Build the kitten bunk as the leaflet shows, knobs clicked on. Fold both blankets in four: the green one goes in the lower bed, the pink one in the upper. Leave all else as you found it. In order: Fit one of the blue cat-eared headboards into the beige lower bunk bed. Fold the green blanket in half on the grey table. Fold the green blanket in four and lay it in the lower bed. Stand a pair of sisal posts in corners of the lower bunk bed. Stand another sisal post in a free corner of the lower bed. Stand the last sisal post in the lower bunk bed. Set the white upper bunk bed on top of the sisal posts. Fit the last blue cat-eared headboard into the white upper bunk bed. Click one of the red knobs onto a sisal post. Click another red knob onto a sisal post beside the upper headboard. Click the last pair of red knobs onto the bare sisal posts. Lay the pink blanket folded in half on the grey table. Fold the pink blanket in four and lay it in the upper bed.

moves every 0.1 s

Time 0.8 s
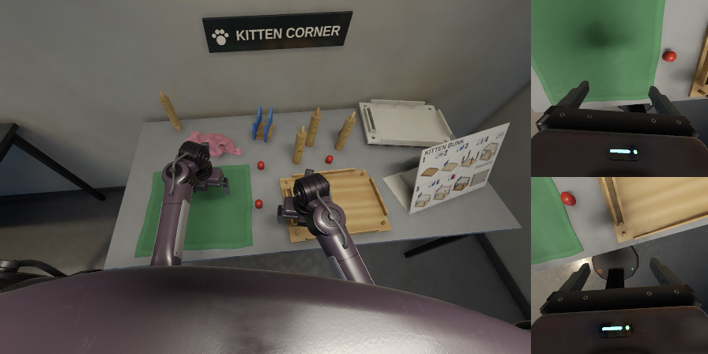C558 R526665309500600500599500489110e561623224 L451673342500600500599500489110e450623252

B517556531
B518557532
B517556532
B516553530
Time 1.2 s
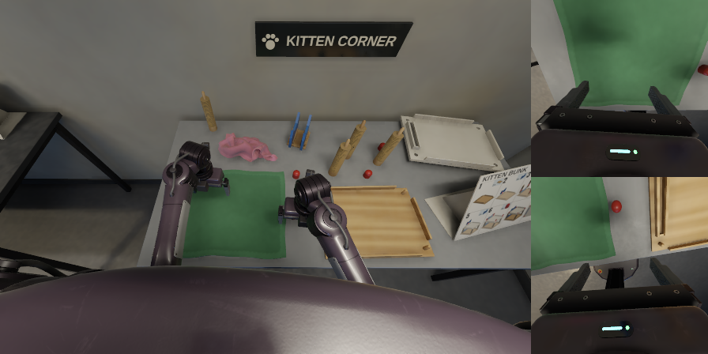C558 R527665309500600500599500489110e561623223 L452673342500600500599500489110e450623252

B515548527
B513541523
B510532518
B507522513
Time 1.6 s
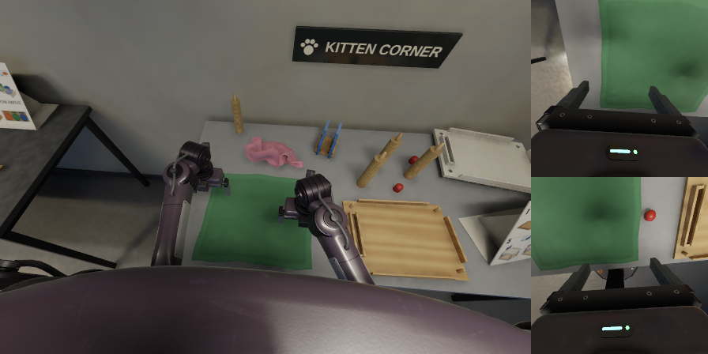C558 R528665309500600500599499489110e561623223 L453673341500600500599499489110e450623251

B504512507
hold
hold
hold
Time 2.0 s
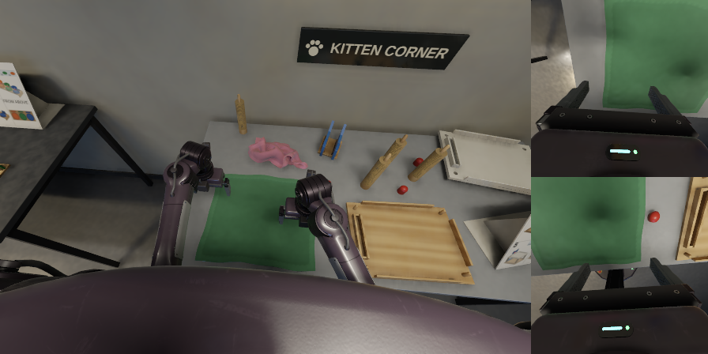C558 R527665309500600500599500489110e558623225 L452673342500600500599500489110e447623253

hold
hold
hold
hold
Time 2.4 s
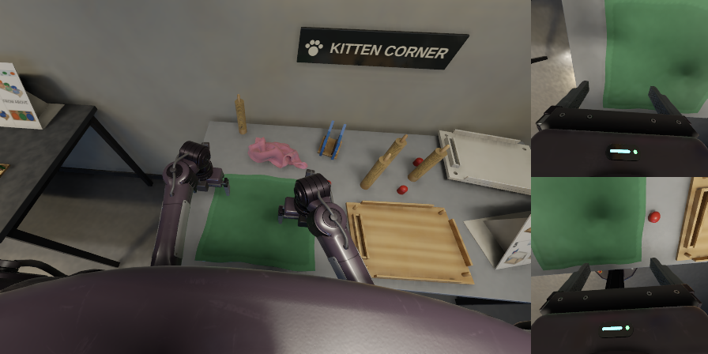C558 R527665309500600500599500489110e559623225 L452673342500600500599500489110e447623253

hold
hold
R502500499 L501499499500501500500
R502500500 L500499499500502500500
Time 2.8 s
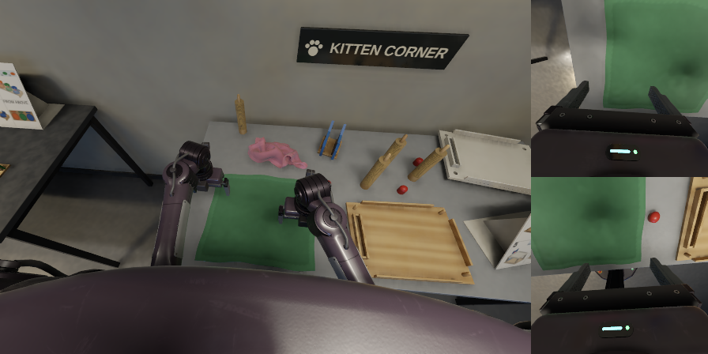C558 R527665309500600500599500489110e558623225 L452673342500600500599500488110e447623253

hold
R500499500
R500499500501501500497 Le502499505
R502500501 L500500498500503500500
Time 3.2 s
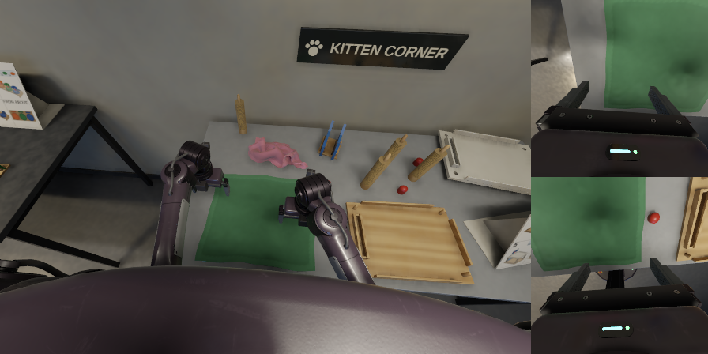C558 R527665310500600500599500489110e558623226 L452673342500600500599500487110e447623253

R505501502501501500500 L500500498500506500500
R504501502 L500500498500505500500
Le502500505
R500500499501500500500
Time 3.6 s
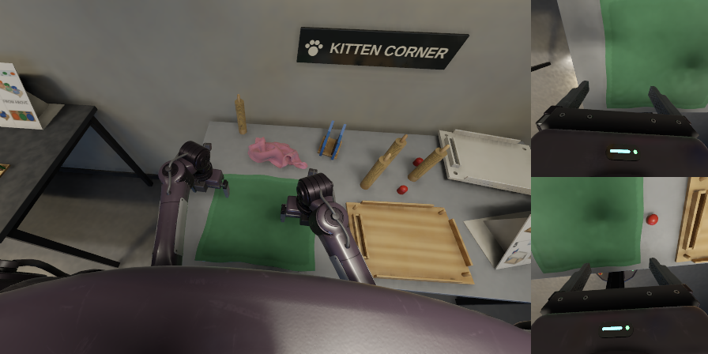C558 R528665311500600501599500488107e558623226 L451673342500600500598500481110e448622254

R502500501501501499496 L500499499500503500495
R506501503502502499500 L500499498500508500500e502499506
R508502506503502500495 L500500498500508500491
R509503507503502500500
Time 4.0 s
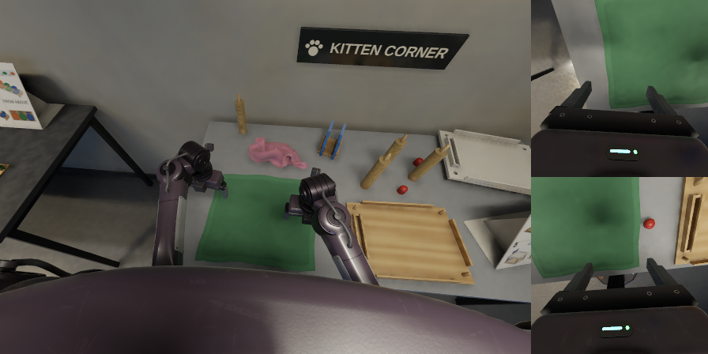C558 R531666313501600504599500485098e560623226 L451674341500600499596500472101e449622255

R508502505502502499500
R504501502
hold
hold
hold
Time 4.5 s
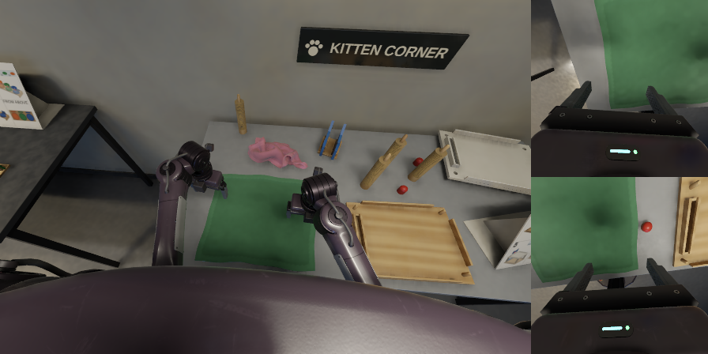C558 R532667314502600506599499484098e561623226 L451674341500600499596500473101e449622255

hold
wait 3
R500499498 L500498498
hold
L500499498
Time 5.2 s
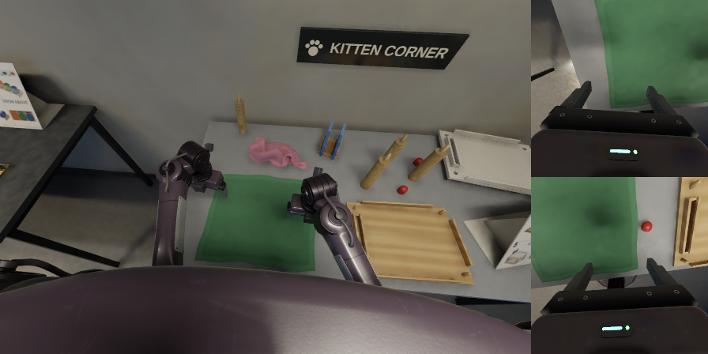C558 R532667314502600506599499484098e561623226 L451673341500600499596500473101e449622255

hold
hold
R502500500501500500500 L500500499501502500500
R503500501501501500496 L500501499501504500497
R504501502501501500500 L499502499500506500500
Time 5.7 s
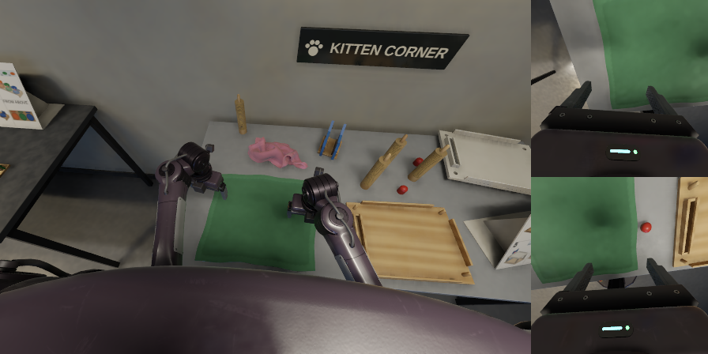C558 R533667315502600506599499483098e561623226 L451674341500600500595500469101e449622255

R506502504502502500493 L499504500500508500500
R508503506502502499500 L499505500500510500500
R509503508503502499500 L499506500500512500494
R510503509503502500500 L498507500500514500500
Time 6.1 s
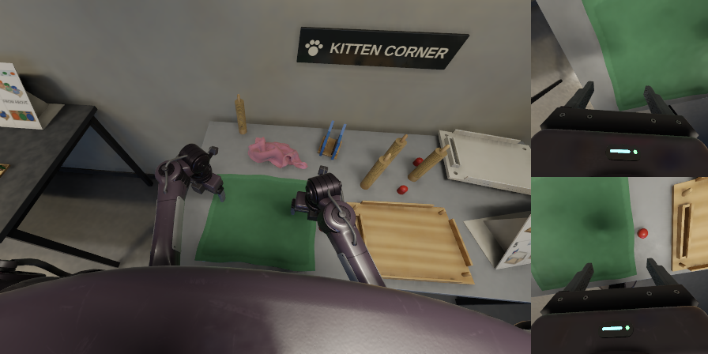C558 R537669318503599510598499480092e562623226 L450677341500600500588500453092e447622256

R510504508503503500500 L498507499500515500497
R510504509503503499491 L498507499500514500500
R511504509503503499486 L498507500500514500496
R511503509504503499500 L498508500500515500500
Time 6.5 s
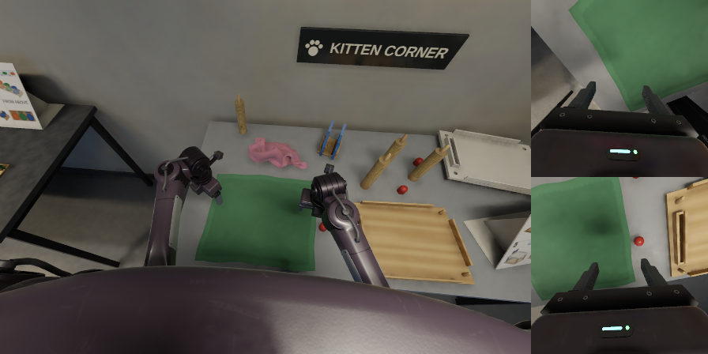C558 R541671322505599514597499475077e563623227 L449680342500600500575500434085e444622258

R511503509504503499496 L497507500501515500497
R511504509503502499500 L498507500501515500500
R511504509503502499495 L498507500500515500497
R510503509503503499500 L498508500500515500500
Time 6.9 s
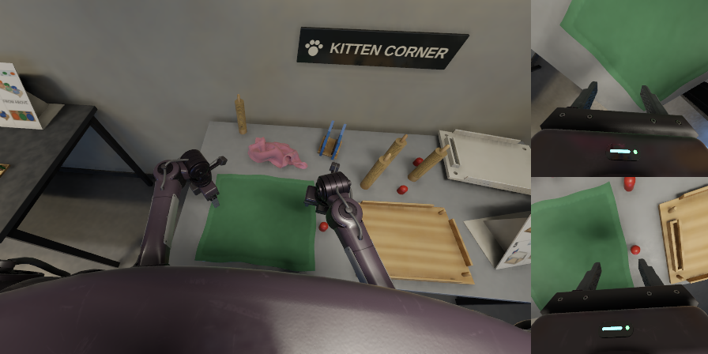C558 R546673327507598519596499472068e565623229 L448684342500600500558500419079e440622259

R510504509503503499496 L498508500500515500496
R511504509504503500500 L498507499500514500500e486496510
R511503509504503500495 L498507500500514500497e485496510
R510504509503502499500 L497507500500515500500
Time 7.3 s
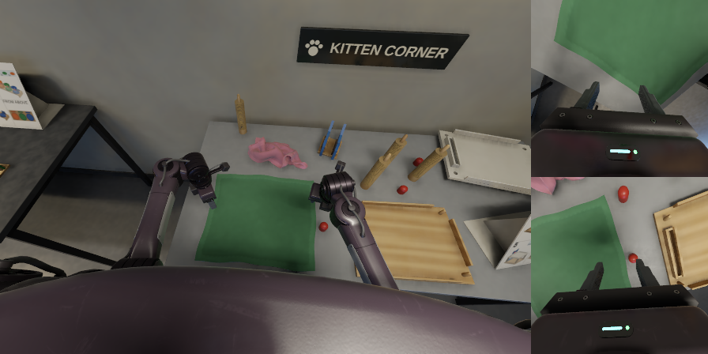C558 R551675331509597523595499467059e565623230 L447688343499600500538500407072e434620262

R511504509503502499496 L498507499500515499497
R511503509503503499500 L498507500500515499500
R511503508503503499495 L498507500500515500496
R511503509503503499500 L498507500501514500500
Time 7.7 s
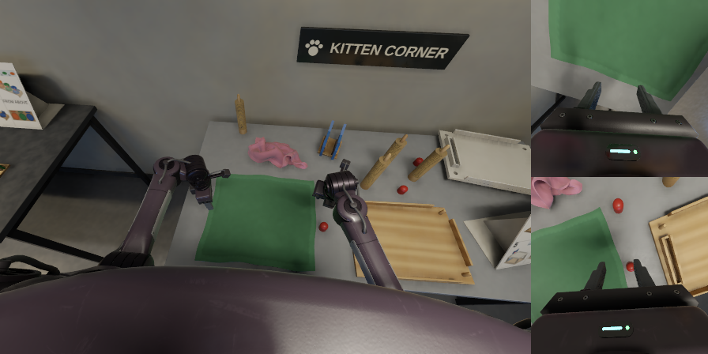C558 R556676336511596527593499463050e567622231 L446691343500600500515500401065e428619265

R510504508503503499497 L498507500501513500500
R509503507503502500500 L498506500500513500500
R509503506503502500500 L499505500500512500496
R507502506 L499504499500510500500
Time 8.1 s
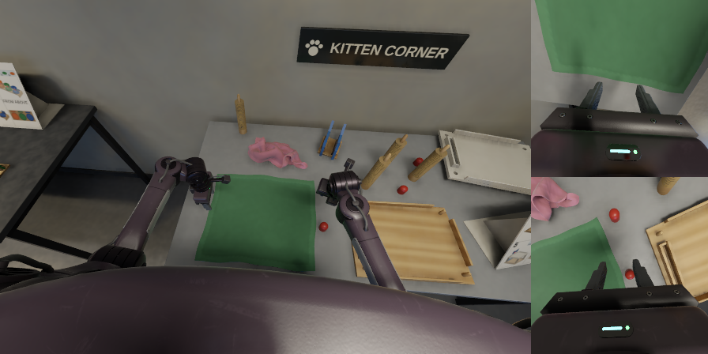C558 R560678339513594530592500460047e567622233 L445695343500600500496500400061e424617267

R506501504502501499497 L499503499500507500500
R504501502 L500502499500505500500
R503500501501501500500 L500501499500503500500
hold
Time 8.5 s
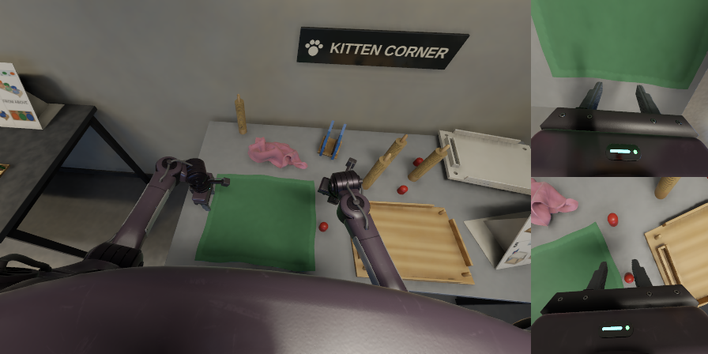C558 R561679341514594532591500459044e568622234 L445696343500600500489500401061e422616268

hold
R500500499
hold
hold
R500499499 B506500500
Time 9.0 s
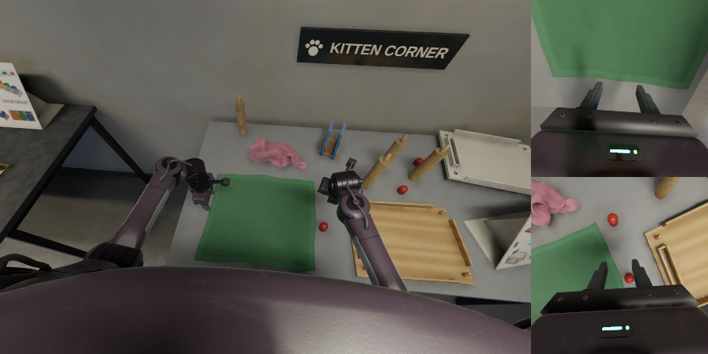C558 R561679341514594532591500459044e568622234 L445696343500600500490500401061e422616268

B515500500
L501500501500501500500 B526500500
L501501503 B534500501
L500501503500500500500 B541500501
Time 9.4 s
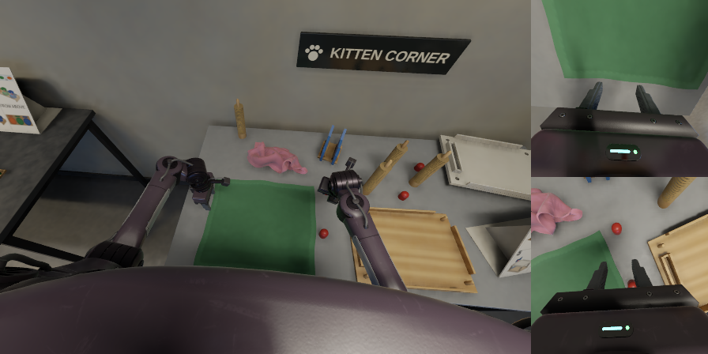C558 R561679342514594532591501459044e568622236 L445695345500600500489500401061e423616270

B544500500
B545500500
B542500500
L500498496 B537500501
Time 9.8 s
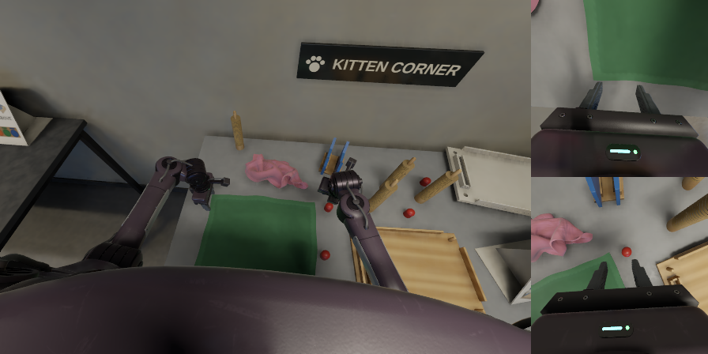C558 R561679340514594532591500459044e568622233 L445696343500600500489500401061e422616267

B529500500
B520500500
B510500500
hold
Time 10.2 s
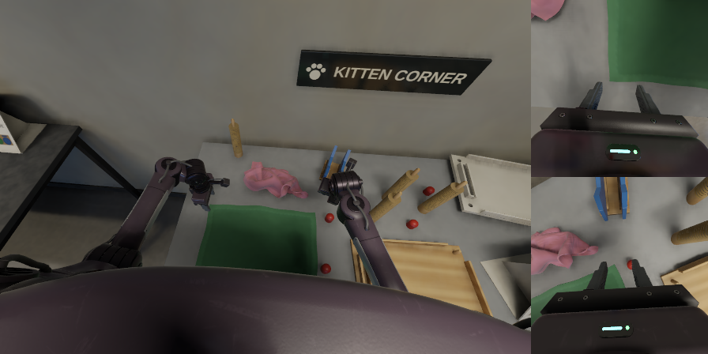C559 R561679339514594532591500459044e568622231 L445696342500600500489500401061e422616265

hold
hold
hold
hold
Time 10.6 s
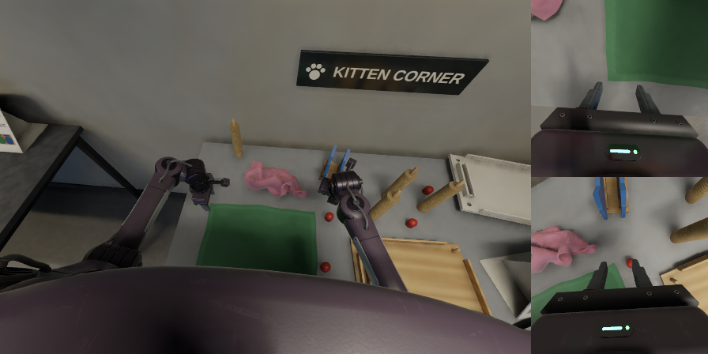C558 R561679341514594532591500459044e568622234 L445695344500600501489501401061e422616269

hold
hold
hold
hold
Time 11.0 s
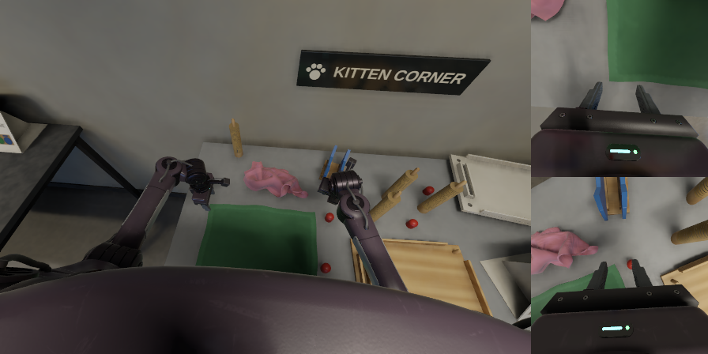C558 R561679341514594532591500459044e568622233 L445696343500600500489500401061e422616267

hold
hold
hold
hold
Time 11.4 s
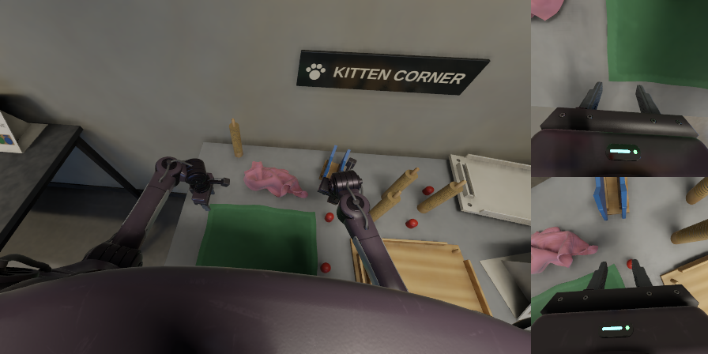C558 R561679341514594532591500459044e568622234 L445696343500600500489500401061e422616268

Re499503502 Le502503502
hold
Re500505502 Le502505502
hold
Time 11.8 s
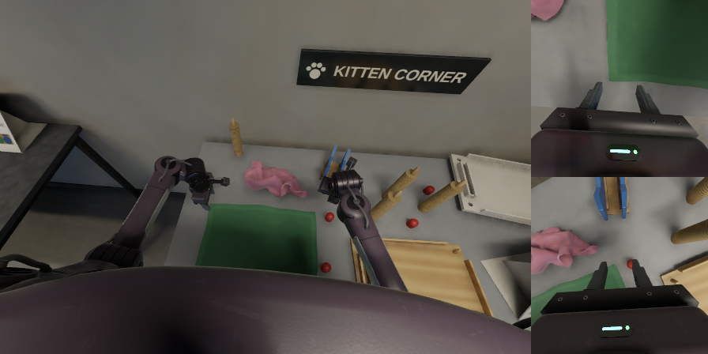C558 R561677341514594532591501459044e568622234 L445694343500600500489500401061e422616268

Re500506502 Le503506502
Re500507502 L501498499e503507502
Re500508502 Le503508503
Re500507503 Le504508503
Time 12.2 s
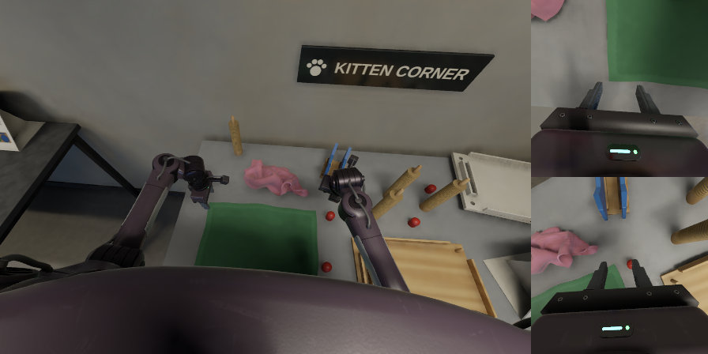C558 R561674341514594532591501459044e568622234 L445691343500600500489500401061e423616268

Re500508503 Le504508503
Re500508503 Le504508503
Re500508503 Le505509503
Re499509503 Le505509504
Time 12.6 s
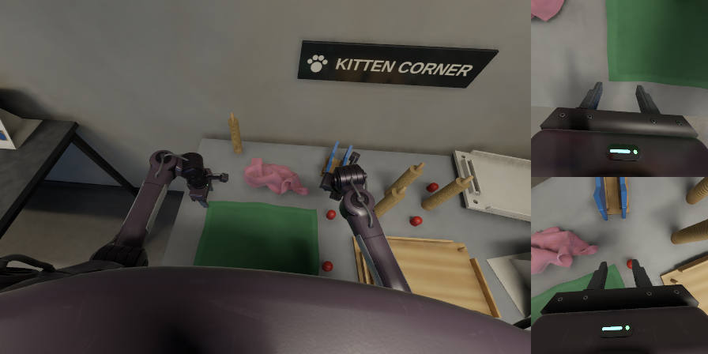C558 R561671341514594532591500459044e569622234 L445688343500600501489501401061e425617268

Re499509503 Le506509504
Re500509503 Le506509504
Re500509503 Le506509505
Re500509503 L501499500e511510504
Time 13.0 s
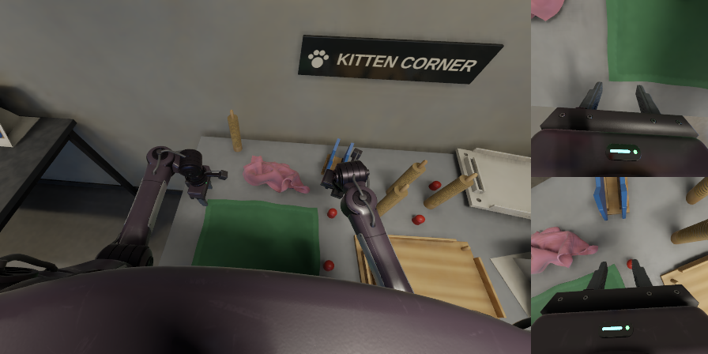C558 R561667341514594532591500459044e569622234 L445683343500600501489501401061e427617269

Re500508503 Le523514499
R501499499e500508503 Le528514496
Re499508504 L500500497e524512497
Re499508504 Le520510499
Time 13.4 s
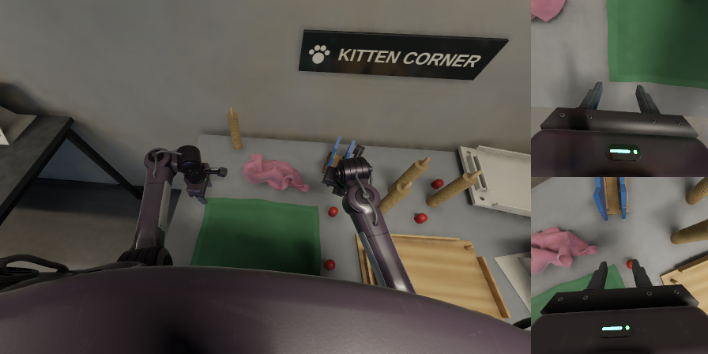C558 R561663341514594532591500459044e569622234 L445680343500600500489500401061e438619267

Re500508504 Le517508501
Le514507502
Le512506501
Le510505501
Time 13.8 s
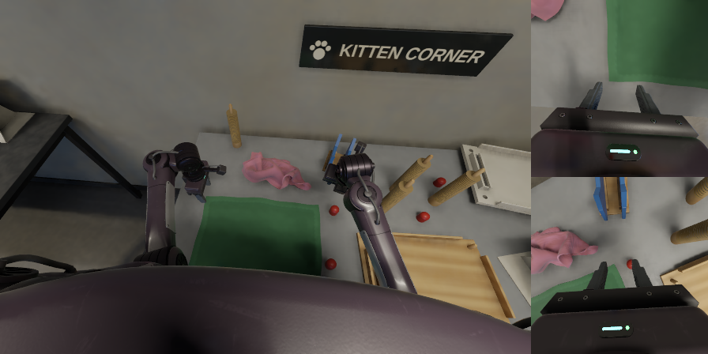C558 R561660341514594532591501459044e569622235 L445677343500600500489500401061e446620267

Le508504502
hold
Re500504503 Le504503502
hold
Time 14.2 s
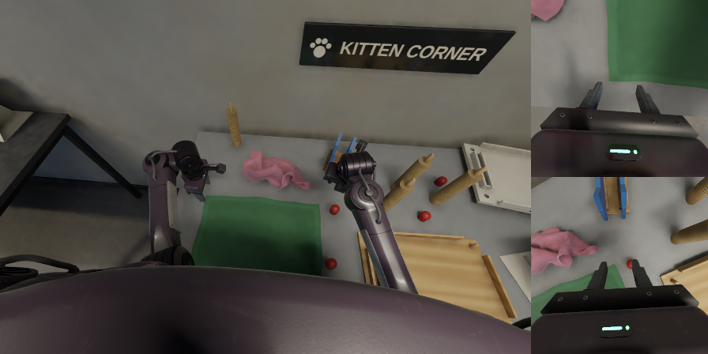C558 R561658341514594532591501459044e569622235 L445675343500600500489500401061e449619267

hold
Le501501502
hold
hold
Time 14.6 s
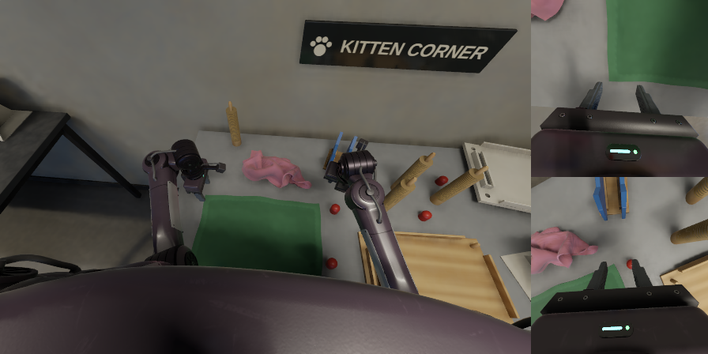C558 R561657341514594532591501459044e569622235 L445674343500600500489500401061e451619267

hold
hold
hold
L500501499e498502502
R500499499e500506504 L500505499e498506502
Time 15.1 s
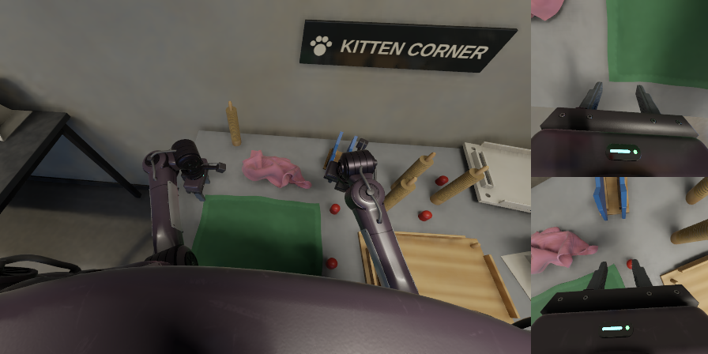C558 R561656341514594532591501459044e569622236 L445674344500600500489500401061e451619267

Re500510505 L500509499e498510502
Re500513505 L500513499e499513502
Re500516506 L500515499e499516502
Re499518507 L500516499e499518501
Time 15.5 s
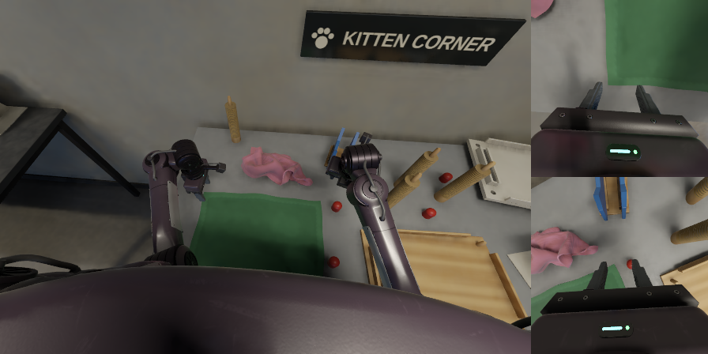C558 R561650341514594532591501459044e569621237 L445674344500600500489500401061e450618267

Re499518508 L500517499e499518501
Re499517508 L500516499e499517502
Re499515507 L500514499e499515502
Re500512507 L500511499e498512502
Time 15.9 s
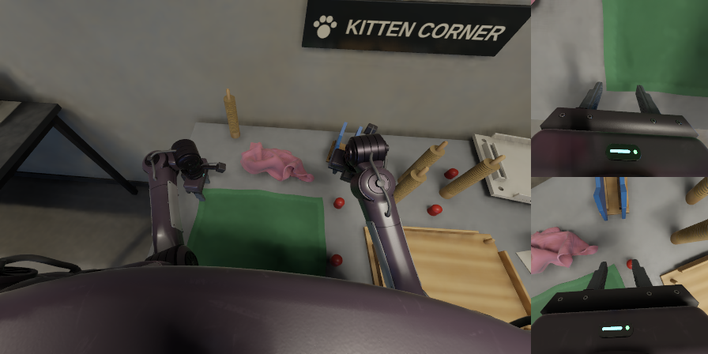C558 R561642341514594532591501459044e569621239 L445674343500600500489500401061e451619267

R500500499e500508505 L500508499e498508502
Re499504503 L500504499e498504502
Le497501501
hold
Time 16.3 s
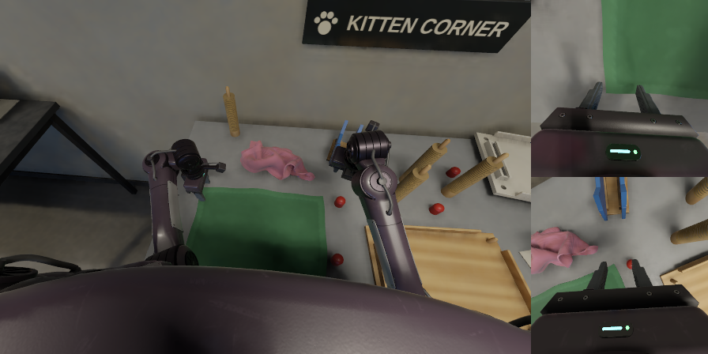C558 R561640341514594532591501459044e569621240 L445674343500600500489500401061e451619267

hold
R500500500
R503501504
R507501510
R512502519
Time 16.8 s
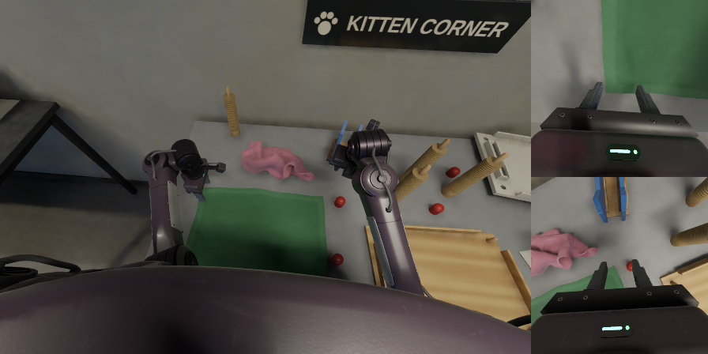C558 R563641343514594532591501459044e569621242 L445674344500600500489500401061e451619267

R516503526501500499500
R518504529
R519504530501500500497
R519503530502501499497
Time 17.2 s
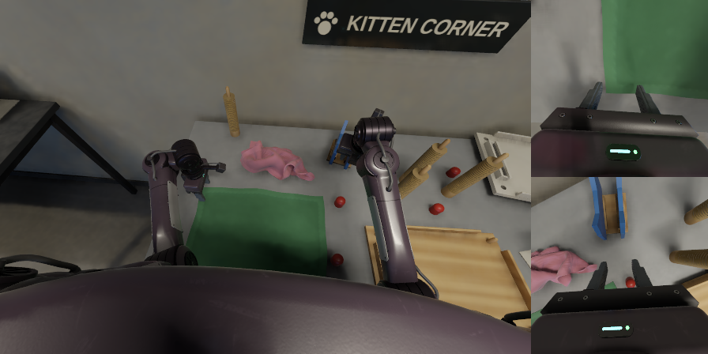C558 R571643356514594532591500459044e566620252 L445674343500600500489500401061e451619267

R518504530
R518506530
R517509529
R517512528
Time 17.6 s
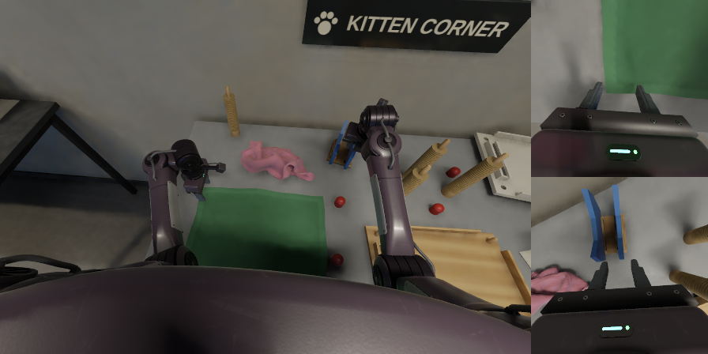C558 R579646370516593533591500458041e567615263 L445674343500600500489500401061e451619267

R516515526
R514516524
R512515521
R509511515
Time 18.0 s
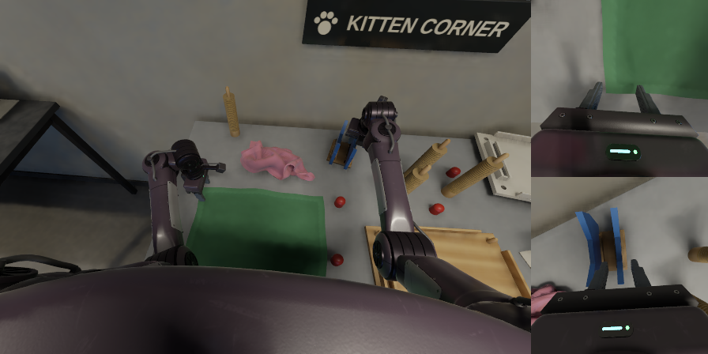C558 R586653381516593533591500458041e567610272 L445674343500600500489500401061e451619266

R506507509
R502502503501500500500
hold
R500499498
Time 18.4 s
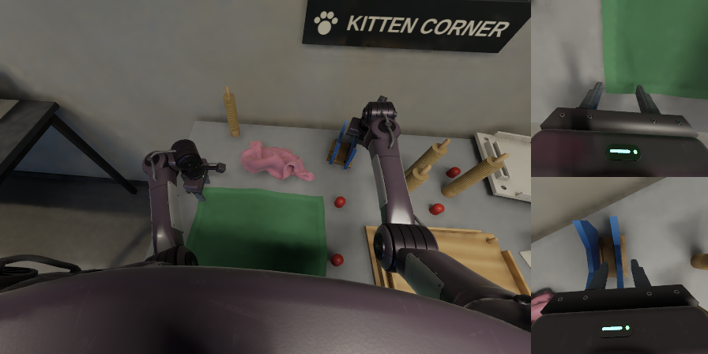C558 R587655384516593534591500458041e567608275 L445674343500600500489500401061e451619266

hold
R500501499
R501506502
R502511505500500500497
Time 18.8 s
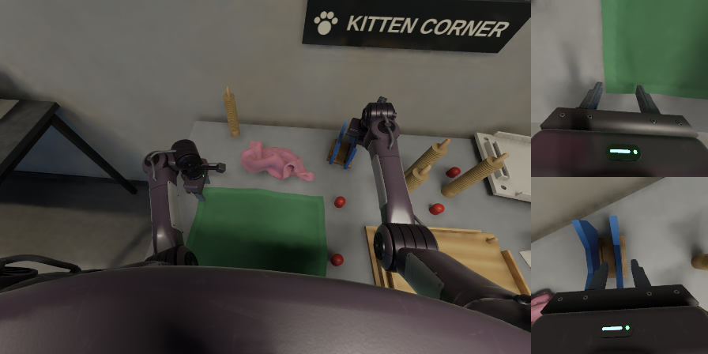C558 R587657384516593534591500458041e567608275 L445674343500600500489500401061e451619266

R502516507
R503519508501500500496
R503520507
R503519507
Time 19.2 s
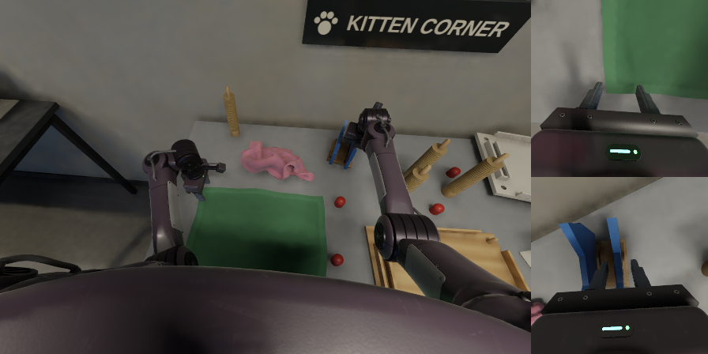C558 R589665388516593534591500458037e567604279 L445674343500600500489500401061e451619266

R502515506500499500500
R501511504
R501506502
hold
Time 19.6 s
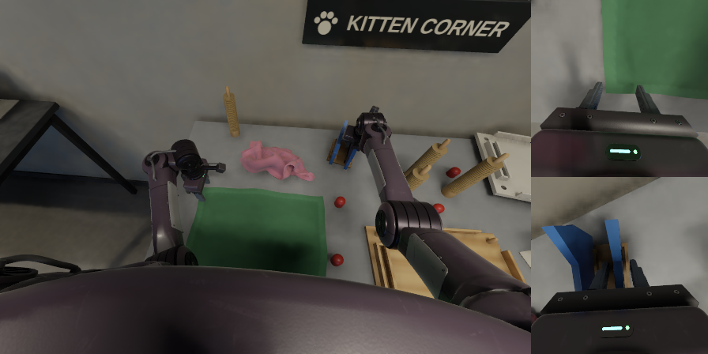C558 R590671391515593534591500459037e568600284 L445674343500600500489500401061e451619266

hold
hold
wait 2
R499498498
hold
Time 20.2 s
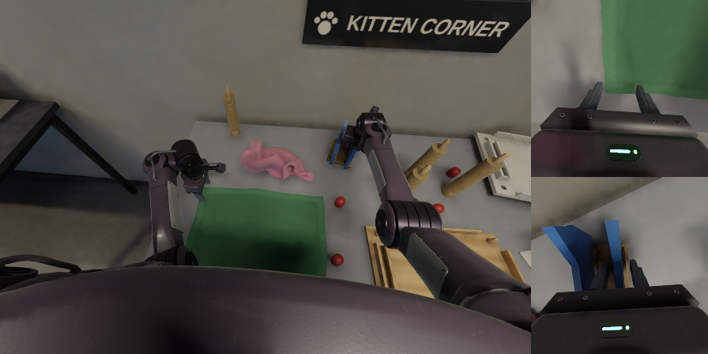C558 R590671391515593534591500459037e568600284 L445674343500600500489500401061e451619266

hold
hold
R500499498500500500463
hold
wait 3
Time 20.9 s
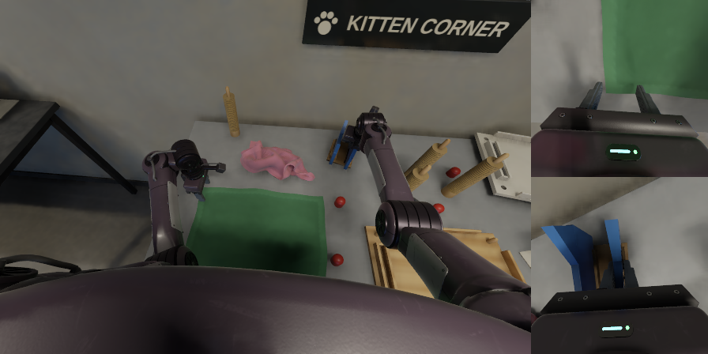C558 R590671390515593534591500459011e568600284 L445674343500600500489500401061e451619266

hold
hold
hold
R499492498
R499486498
